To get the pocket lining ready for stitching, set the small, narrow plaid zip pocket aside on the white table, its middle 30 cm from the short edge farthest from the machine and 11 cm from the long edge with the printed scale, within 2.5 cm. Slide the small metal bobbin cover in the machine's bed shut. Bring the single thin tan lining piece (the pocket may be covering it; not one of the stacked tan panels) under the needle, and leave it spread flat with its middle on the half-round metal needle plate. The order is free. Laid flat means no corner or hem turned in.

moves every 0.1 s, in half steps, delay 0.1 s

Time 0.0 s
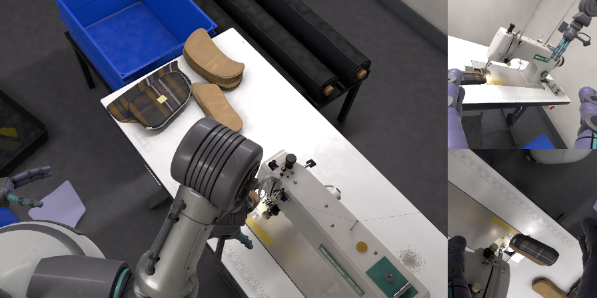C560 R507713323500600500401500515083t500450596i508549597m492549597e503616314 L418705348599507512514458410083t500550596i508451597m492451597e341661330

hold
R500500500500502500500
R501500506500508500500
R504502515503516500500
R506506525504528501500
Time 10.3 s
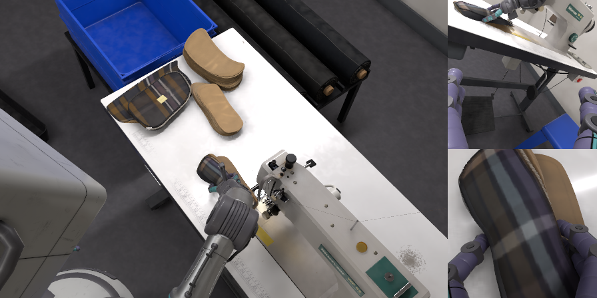C560 R507785389484579559592491537048t500470596i508529597m492529597e510707331 L418773348599507512514458411083t500550596i508451597m492451597e341728330

R486464505
R485456506
R486462505
R490472503
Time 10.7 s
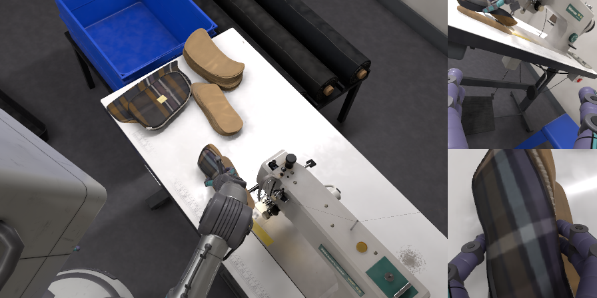C560 R503776391484579560592491537047t500470596i508529597m492529597e506700330 L418773348599507512514458410083t500550596i508451597m492451597e341728330

hold
hold
R500500500
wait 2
R488500513502506501500
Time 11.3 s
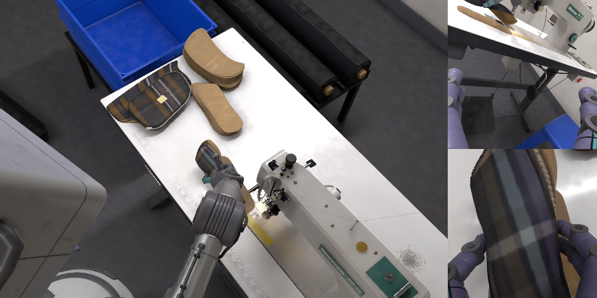C560 R503775391484579560592491537047t500470596i508529597m492529597e504699330 L418773348599507512514458411083t500550596i508451597m492451597e341728330

R473500530502512501500
R454500551504522501500e451516528
R438500569507528500500e427524537
R429500577510532500500e420536540
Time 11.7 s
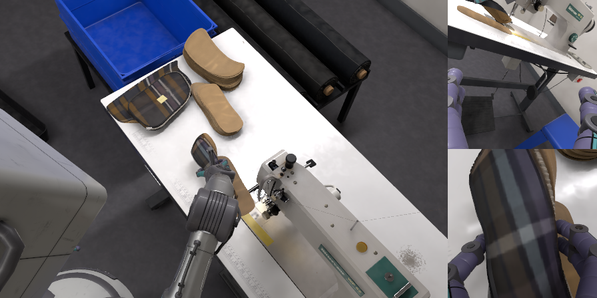C560 R496775399491577563596491525047t500470596i508529597m492529597e495703335 L418773348599507512514458410083t500550596i508451597m492451597e341728330

R427500580510534500500e433548532
R432506574509532502500e448562529
R442512564509528502500e458572526
R459526544504518501500e471570516
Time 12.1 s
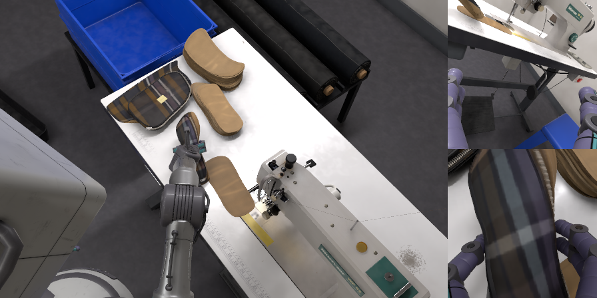C560 R482776415506573568599490502047t500470596i508529597m492529597e483715341 L418773348599507512514458411083t500550596i508451597m492451597e341728330

R479536524502510501500
R492538511502506501500
R498534503
R500520500
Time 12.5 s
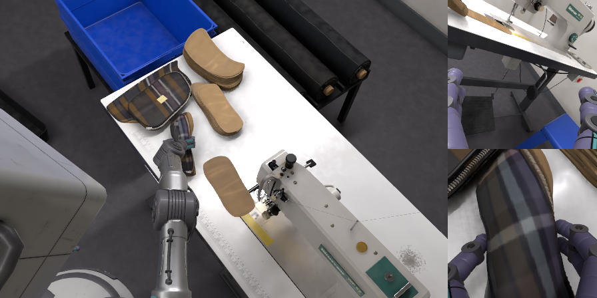C560 R477785420511572568599491494047t500470596i508529597m492529597e480726343 L418773348599507512514458411083t500550596i508451597m492451597e341728330

hold
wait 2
Rt500495500i500505500m500505500
Rt500490500i500509500m500510500
Rt500487499i500512500m500512500
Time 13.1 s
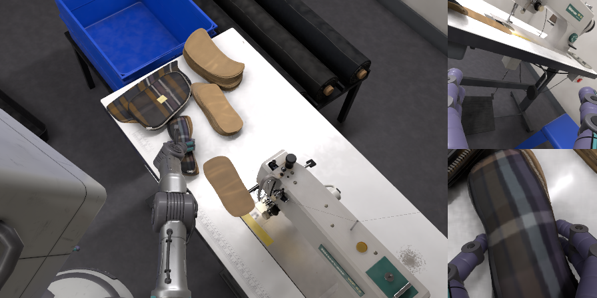C560 R477786420511572569599491494051t500468596i508530597m492531597e480727343 L418773348599507512514458411083t500550596i508451597m492451597e341728330

R500496500t500488500i500512500m500511500
R501480498t500490500i500512500m500510500
R506464495t500493500i500510499m500509500
R517454490500508503500t500495500
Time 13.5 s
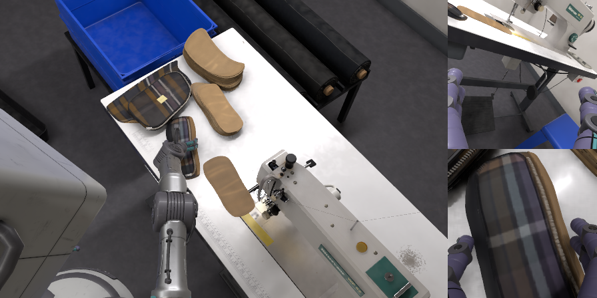C560 R478783420511572569599491494080t500454596i508545597m492545597e481723343 L418773348599507512514458411083t500550596i508451597m492451597e341728330

R531452488501518506500i500503500
R543470490502528507500
R550490490503534510500
R553500490503538512500
